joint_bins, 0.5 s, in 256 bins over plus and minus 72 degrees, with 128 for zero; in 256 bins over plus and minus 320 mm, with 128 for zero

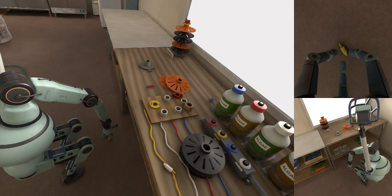R joints -4 107 48 -6 8 138, 399 41 57, 5 1 -100, -61 -79 -4, 34, tips 0 -25 147, 22 13 147, -22 13 147. Torso joints 26. Base. Camera 100 -731 1324, 51 53 -67, 78 -62 10

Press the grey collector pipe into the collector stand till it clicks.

127 136 121 111 120 145 57 128 128 128 128 128 128 128 128 128 128 128 128 128
